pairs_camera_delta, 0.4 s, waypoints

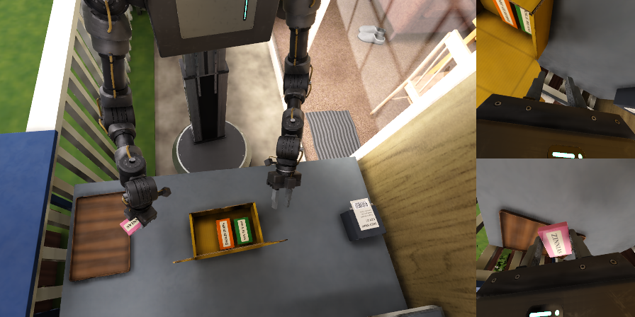R -340 204 867, -34 54 77, 70 69 -18, 51. L 152 163 905, -7 96 29, 91 -5 41, 40. Base. Camera 1023, 8 -40 -91

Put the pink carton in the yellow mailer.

R: position x=+94 y=+38 z=-11 rotation rx=+6.2 ry=-13.1 rz=-33.9 grip=-2 | L: position x=+0 y=+0 z=+0 rotation rx=+0.0 ry=-0.1 rz=+0.0 | base forward=+0 left=+0 turn_left=+0.0
